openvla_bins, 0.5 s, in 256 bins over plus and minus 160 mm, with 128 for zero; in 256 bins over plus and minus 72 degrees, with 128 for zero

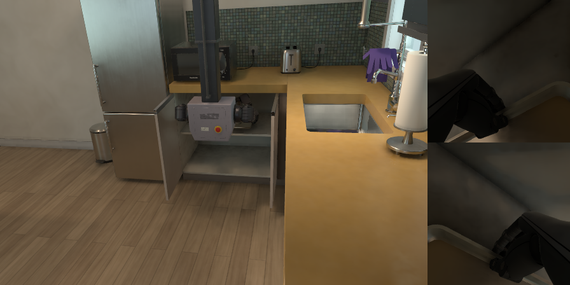R 336 -181 2845, -16 88 45, 93 28 -23, 1, tips 15 39 124, 21 55 125, 5 55 125, -12 61 121, -31 59 109. L -32 -195 2927, 27 90 35, 96 -21 -20, 0, tips 15 -40 124, 21 -56 126, 5 -56 125, -12 -62 122, -31 -60 109. Base. Camera 1528, -6 -91 -41

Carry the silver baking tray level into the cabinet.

129 142 135 128 128 128 0 128 128 128 128 128 128 128 128 128 128 128 128 128 128 128 129 142 134 128 128 128 0 128 128 128 128 128 128 128 128 128 127 127 128 129 130 128 128 128 128
